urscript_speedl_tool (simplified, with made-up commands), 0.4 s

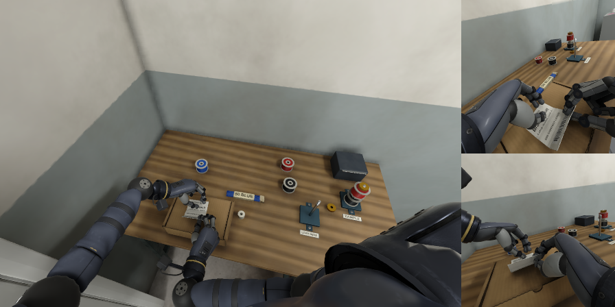R -110 698 277, -33 54 77, 73 -37 57, 0, tips 15 50 120, 22 58 124, 6 68 125, -10 40 66, -21 39 59. L -117 701 350, 39 91 -16, -70 18 -69, 14, tips 15 -32 124, 24 -61 125, 6 -62 125, -10 -40 66, -21 -39 59. Base. Head -24 50. Camera 803, 0 77 64, 100 0 0

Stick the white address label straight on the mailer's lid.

right: speedl(in_tool([0.001, 0.004, 0.004, -0.11, -0.05, 0.08]), a=5)
right: rq_move(255)
right: set_thumb([0.000, 0.000, 0.000])
right: set_index([0.000, 0.000, 0.000])
right: set_middle([0.000, 0.000, 0.000])
right: set_ring([0.000, 0.000, 0.000])
right: set_little([0.000, 0.000, 0.000])
left: speedl(in_tool([-0.007, 0.001, 0.003, -0.06, 0.03, 0.15]), a=5)
left: rq_move(219)
left: set_thumb([0.000, 0.000, 0.000])
left: set_index([0.000, 0.000, 0.000])
left: set_middle([0.000, 0.000, 0.000])
left: set_ring([0.000, 0.000, 0.000])
left: set_little([0.000, 0.000, 0.000])
set_base([0.000, 0.000, 0.000])
set_head([0.00, 0.00])
